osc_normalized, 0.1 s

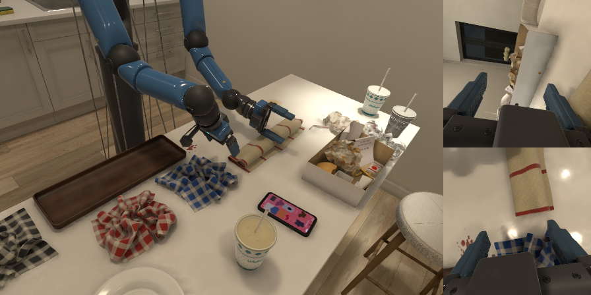R 607 -91 1010, 1 50 -87, 100 -1 0, 94. L 697 122 1020, 99 13 -10, -10 -1 -99, 93. Base. Camera 1044 -642 1560, -49 61 -63, 73 68 9

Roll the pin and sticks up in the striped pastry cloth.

[0.000, 0.000, 0.000, 0.000, 0.000, 0.000, -1.00, 0.000, 0.000, 0.000, 0.000, 0.000, 0.000, -1.00, 0.000, 0.000, 0.000]
